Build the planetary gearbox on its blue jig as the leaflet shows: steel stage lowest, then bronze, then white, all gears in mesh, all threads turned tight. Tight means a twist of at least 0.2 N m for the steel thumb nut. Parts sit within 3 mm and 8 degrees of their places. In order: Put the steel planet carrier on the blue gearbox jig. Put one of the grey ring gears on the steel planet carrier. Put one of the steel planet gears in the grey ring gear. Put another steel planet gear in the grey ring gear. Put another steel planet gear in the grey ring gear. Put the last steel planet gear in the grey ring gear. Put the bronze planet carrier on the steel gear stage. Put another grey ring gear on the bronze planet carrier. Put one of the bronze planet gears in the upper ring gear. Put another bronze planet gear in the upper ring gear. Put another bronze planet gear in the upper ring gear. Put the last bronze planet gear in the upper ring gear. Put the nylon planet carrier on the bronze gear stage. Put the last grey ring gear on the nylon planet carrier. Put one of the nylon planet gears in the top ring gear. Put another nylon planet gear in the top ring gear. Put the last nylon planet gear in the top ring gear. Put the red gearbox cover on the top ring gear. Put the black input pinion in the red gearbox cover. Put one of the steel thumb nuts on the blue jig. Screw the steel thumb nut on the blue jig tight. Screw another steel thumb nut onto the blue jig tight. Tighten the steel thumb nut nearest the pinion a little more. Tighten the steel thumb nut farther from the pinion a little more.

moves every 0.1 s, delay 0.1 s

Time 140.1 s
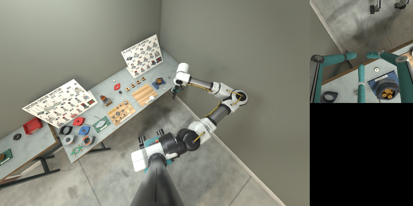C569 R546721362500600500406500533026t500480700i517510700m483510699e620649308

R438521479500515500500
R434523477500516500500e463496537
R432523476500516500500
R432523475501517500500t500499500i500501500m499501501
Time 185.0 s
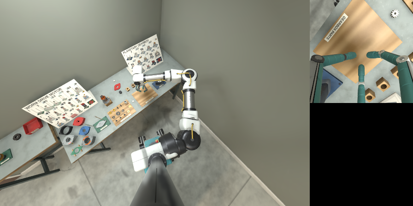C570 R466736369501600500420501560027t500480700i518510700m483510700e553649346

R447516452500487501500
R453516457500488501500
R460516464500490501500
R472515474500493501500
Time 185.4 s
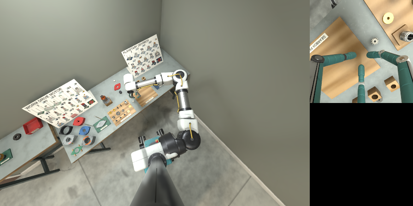C570 R450742355501600500412500548027t500480700i518510700m483510700e539652346

R482513483
R491509491500498500500
R496505496
hold
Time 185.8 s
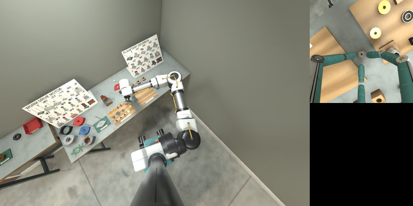C569 R443746349500600500409500542027t500480700i518510700m483510700e533655346

hold
hold
R500506499
R501512498
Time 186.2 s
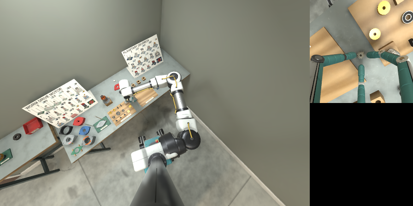C569 R443747348500600500409500542027t500480700i518510700m483510700e532656346

R501517498e500507500
R501516498
hold
hold
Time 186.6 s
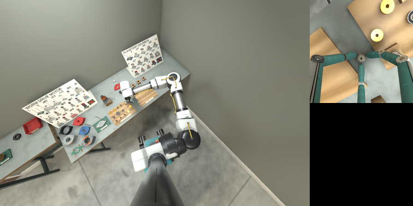C569 R443752348500600500409500542027t500480700i518510700m483510700e532657346

R499501499
Rt500503500i497498500m503499500
Rt500506500i496497500m505497500
Ri496497500
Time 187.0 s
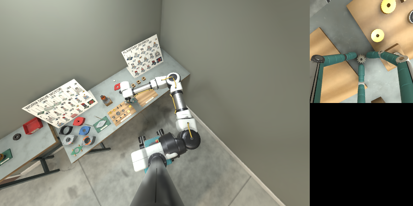C569 R443753348500600500409500542024t500482700i516509700m484509700e532658346

Rt500506500i495497500m505497500
Rt500502500i495498500m505497500
Rt500503499i497499499m503498499
Rt500505498i495497497m506496497
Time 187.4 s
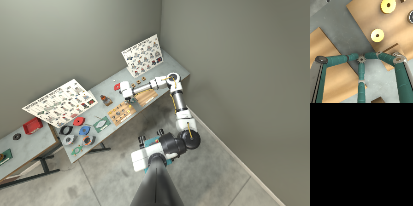C569 R443753348500600500409500542016t500486700i513508700m487507701e532658346

hold
Ri495496498
hold
hold
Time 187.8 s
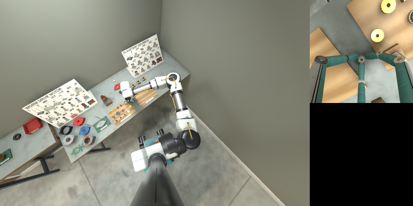C569 R443753348500600500409500542016t500486700i513507699m488507700e532658346

R503494501
R507488504500499500500
R517481513
R527477521500498500500
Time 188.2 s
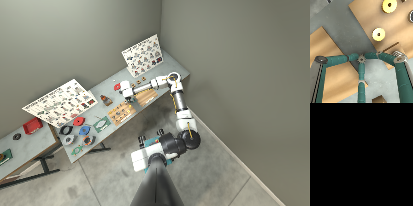C569 R444751349500600500409500541016t500486700i513507699m488507699e533657346

R540475531500498499500
R548474537500497499500e546484501
R554475542500497499500e546486500
R555475544500497499500e546487498
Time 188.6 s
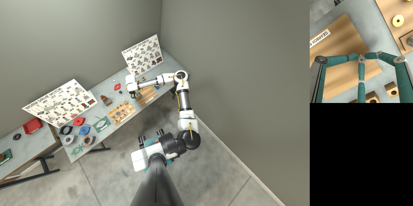C569 R454745357500600500408500539016t500486700i513507699m488507699e544653347

R556476544500497499500e545489496
R556475544e544489494
R556475544501497499500e540489493
R556475544501497498500e537491492
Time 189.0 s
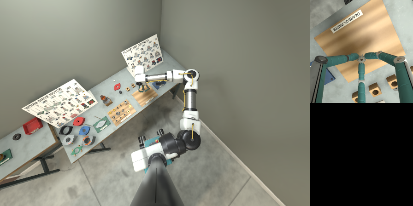C570 R474736373501600500407501536016t500486700i513507699m488507699e559649345

R556475544501497498500e533492492
R556476544500497498500e529492492
R555477542
R553479541500497499500
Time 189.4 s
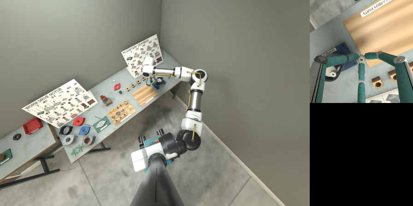C570 R492729387502600500406502533016t500486700i513507699m488507699e570646343

R547484537
R542491533501498499500
R535498527501498499500
R529505522
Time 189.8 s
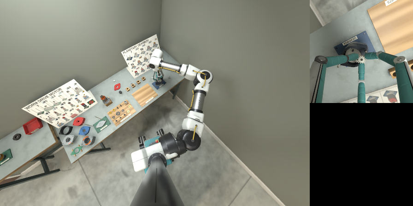C570 R506724398502600500405502531016t500486700i513507699m488507699e576645340

R522512516e503506500
R515518511
R509520506m504496498
R504519502
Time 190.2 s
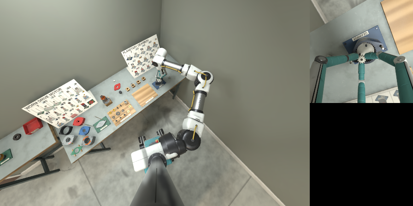C570 R514729405503600500405503530016t500486700i513507699m488507699e578647340

R501513500
R500506499500499500500
hold
hold
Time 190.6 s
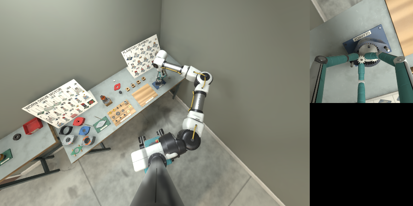C570 R515733405503600500404503529016t500486700i513507699m488507699e578649340

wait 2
R499500499499501500500
R499501499
R499503499498501500500
R499503499
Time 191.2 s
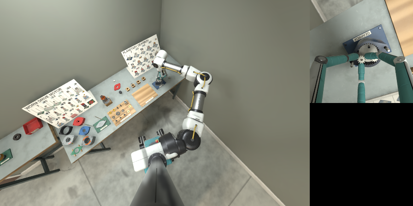C570 R515733405503600500404503529016t500486700i513507699m488507699e578649340

hold
Rt500504499i497497499m503497499
Rt500501500i499499500m501499500
Rt500499500i501500500m499500500
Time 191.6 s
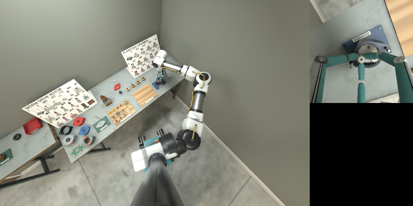C570 R515734405503600498405503530016t500486700i513507699m488507699e577650341

Rt500499500i501501500m498501500
Rt500498500i502501500
Rt500497500i502501500m497502501
Rt500496500i503502500m496502501
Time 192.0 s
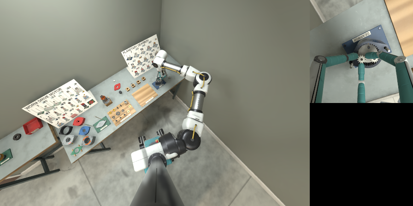C570 R515734405503600498405503530019t500485700i515508700m487508699e577650341

Rt500496500i501501500m495503501
Rt500498500
Rm495503501
Rt500501500
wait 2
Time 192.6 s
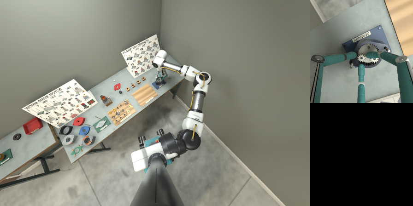C570 R515734406503600498405503530025t500481700i517509700m483509699e577650341

R500492499m496503501
R500484498
R500471498501500501500t500499500m498501501
R499463498501500502500m502498500
R500463498502500502500m503498500e505484497
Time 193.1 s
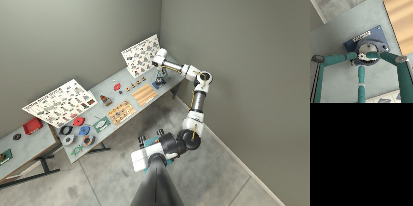C570 R515729405502600499405503530028t500481700i517509700m480512700e577648340

R500471498501500502500
R500481499
hold
hold
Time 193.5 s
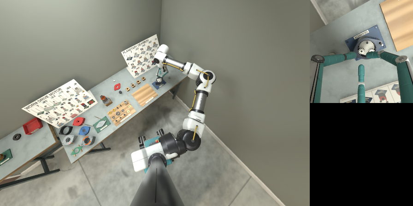C570 R515721405500600500404500530026t500480700i517509700m483510700e579644339

hold
R499498498
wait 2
B501501501
B505506509
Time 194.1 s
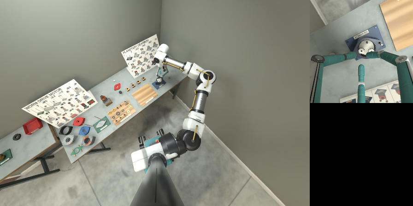C570 R515720405500600500404500530026t500480700i517509700m483510700e579643339

B513516523
B522528540
B529538554
B535546564
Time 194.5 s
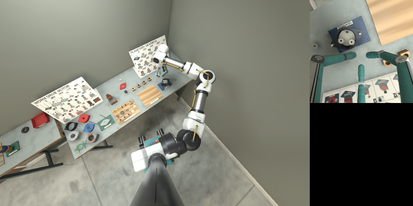C570 R512720405499600500405499530026t500480700i517509700m483510700e574643338

B538550569
B538550570
B535545566
B531539558
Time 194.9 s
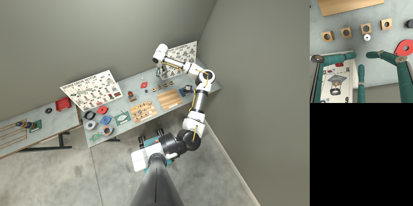C570 R513720404501600500404501529026t500480700i517509700m483510700e583643335

B524530546
B516519530
B506508513
hold
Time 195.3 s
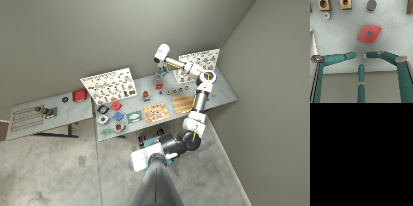C570 R518720405501600500405501530026t500480700i517509700m483510700e585643338

hold
hold
hold
hold
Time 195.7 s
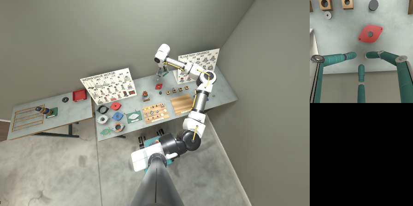C570 R516720405500600500405500530026t500480700i517509700m483510700e580643338

hold
hold
hold
hold
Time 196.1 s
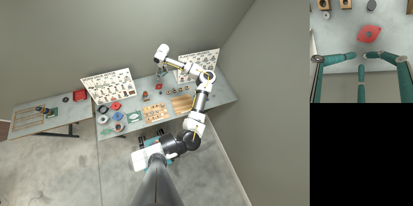C570 R515720405500600500404500530026t500480700i517509700m483510700e579643339

hold
R496505503501501500500
R493513508501503500500i501501500
R488525515501505500500
R486535520502507501500t500499500m499500500
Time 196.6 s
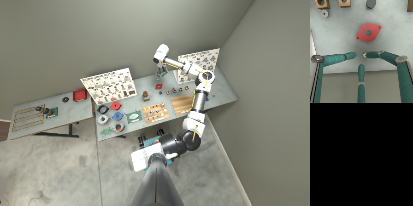C570 R514722407500600500405500531027t500480700i517510700m483510700e578644339

R485541520503507501500
R487544517503507501500
R490541512503507501500e485520505
R494538508502506501500e489518503
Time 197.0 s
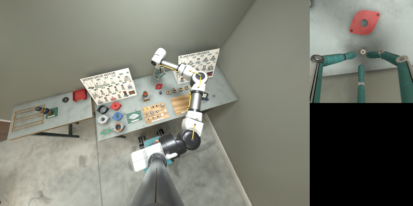C570 R510735413499600502408499538028t500479700i517510700m482510700e572650342

R496530504502504501500e493514502
R498522501
R499513499501501500500
hold
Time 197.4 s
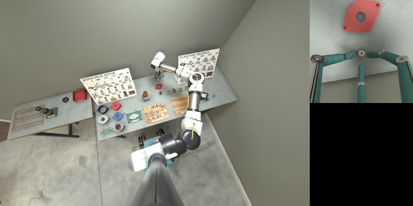C570 R508745415499600504409497542028t500479700i517510700m482510700e569655343

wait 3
R500498499
R500499499
R499505498
R499512496
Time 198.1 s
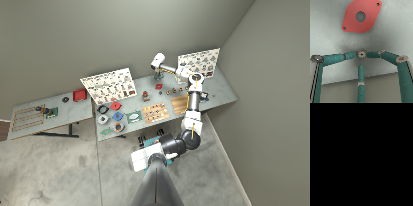C570 R509747415499600504410497543028t500479700i517510700m482510700e569656343

R499515496
R499515497
hold
R499505498
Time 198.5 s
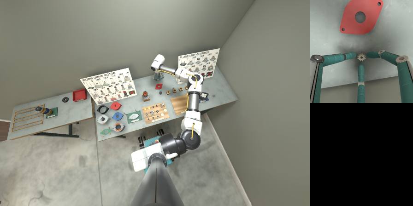C570 R508751414499600504410497543028t500479700i517510700m482510700e569658343

hold
Rt500504500i497498500m504498500
Rt500506500i495497500m505497500
Rt500506500m505497500
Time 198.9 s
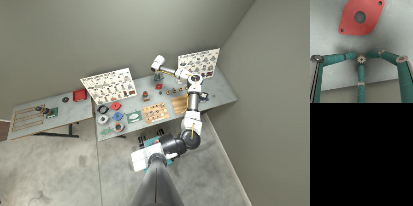C570 R508753414499600504410497543027t500480700i517510700m482510700e568659343

Rt500506500i495497500m505497500
Rt500502500i495497500m506497500
Rt500504498i496497498m505497498
Rt500505498i494496497m506496497
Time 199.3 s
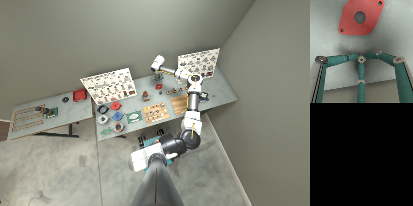C570 R508753414499600504410497543016t500486700i513508701m487507701e568659343

Rm506497497
hold
Ri495497498
hold
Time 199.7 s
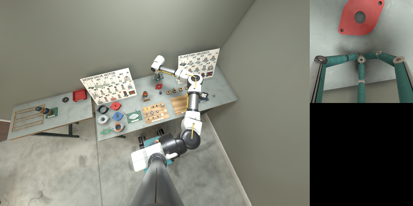C570 R508753414499600504410497543015t500486700i512507700m488507700e568659343

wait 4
Ri494497498m505496498
hold
hold
R501492498
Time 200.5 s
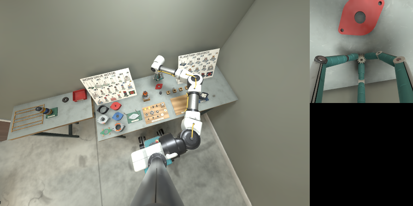C570 R508753414499600504410497543016t500486700i512507700m488507700e568659343

R503486496
R511479492
R519477486500499500500
R531477481500498500500e537487488
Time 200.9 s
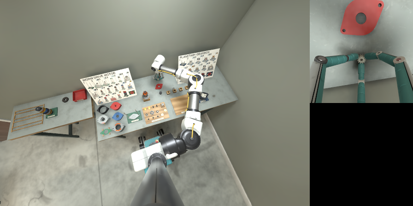C570 R509750414499600504410497542016t500486700i512508700m487507700e570657342

R539479476e544487484
R549481472500498500500
R556483468500498500500
R561485465499497500500
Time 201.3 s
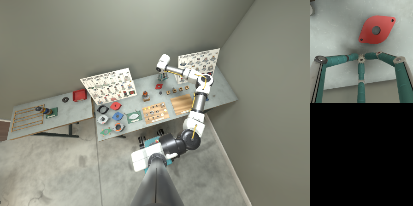C570 R521743407499600505409497541016t500486700i512508700m487507700e584653338

R563486463
R563486463499497499500
R563486463
R564486463499497499500e551499453
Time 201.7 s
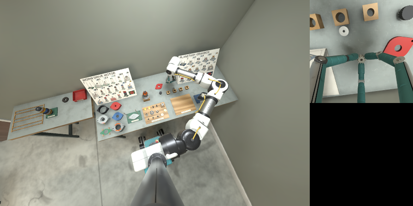C570 R540739397498600504408497538016t500486700i512508700m487507700e603652326

R564486464
R564486463499497500500
R563487463
R564486463499497500500
